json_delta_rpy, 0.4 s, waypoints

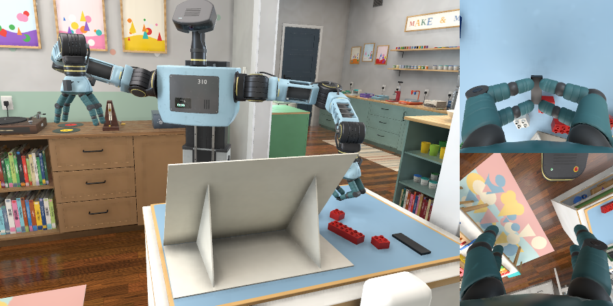R 426 -279 273, 0 0 -100, 0 100 0, 112, tips 19 -66 131, 19 66 131, -19 66 131, -19 -66 131. L 325 554 46, 0 0 -100, 62 79 0, 6, tips 19 11 108, 19 -11 109, -19 -11 109, -19 11 109. Base. Camera 1323 350 460, -95 -16 -27, -17 98 3

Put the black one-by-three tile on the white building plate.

{"right": {"position": {"x": 0.2, "y": -0.6, "z": -0.2}, "rotation": {"roll": 0.1, "pitch": 0.0, "yaw": 0.0}}, "left": {"position": {"x": 40.2, "y": -105.9, "z": 13.6}, "rotation": {"roll": 0.1, "pitch": 0.0, "yaw": -39.5}, "grip": 0.00, "thumb": {"thumb_x": 0.0, "thumb_y": -2.8, "thumb_z": -1.7}, "index": {"index_x": 0.0, "index_y": 4.1, "index_z": -2.7}, "middle": {"middle_x": 0.0, "middle_y": 4.9, "middle_z": -3.9}, "ring": {"ring_x": 0.0, "ring_y": -5.2, "ring_z": -2.9}}}
